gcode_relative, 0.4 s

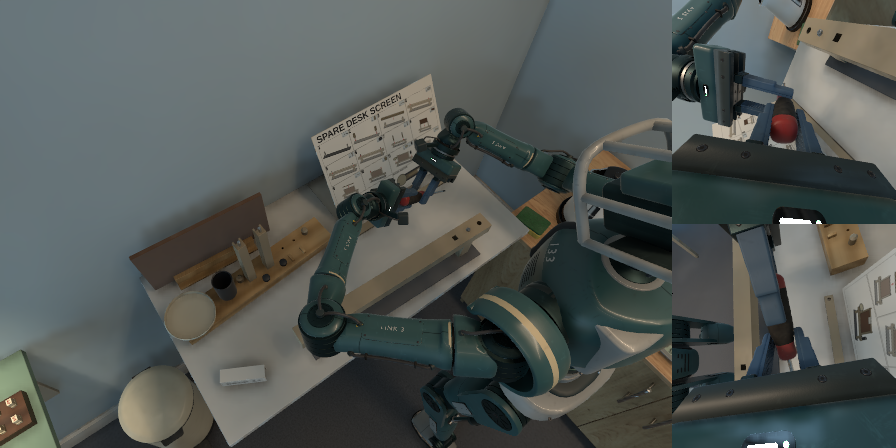R 471 22 206, -17 59 -79, 98 9 -15, 29. L 470 58 225, 1 -86 -51, -18 50 -85, 29. Base. Camera 22 588 1220, 42 -29 -86, -56 -83 0

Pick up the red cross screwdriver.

T1 G91 G1 X0.0 Y0.0 Z0.0 A0.0 B0.0 C-0.3 S51.7
T2 G91 G1 X0.0 Y0.0 Z0.0 A0.0 B0.0 C0.0 S0.0
